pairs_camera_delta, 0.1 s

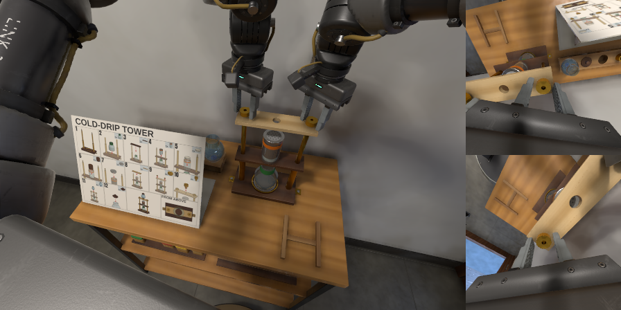R 198 -87 556, 0 65 76, -62 -60 51, 38. L 32 -116 581, 0 65 76, -80 -46 39, 38. Base. Head 21 49. Camera 693, 0 -65 -76

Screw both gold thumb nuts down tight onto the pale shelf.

R: position x=+0 y=+0 z=+0 grip=-38 | L: position x=+0 y=+0 z=+0 rotation rx=+0.0 ry=+0.3 rz=+0.4 grip=-38 | base forward=+0 left=+0 turn_left=+0.0
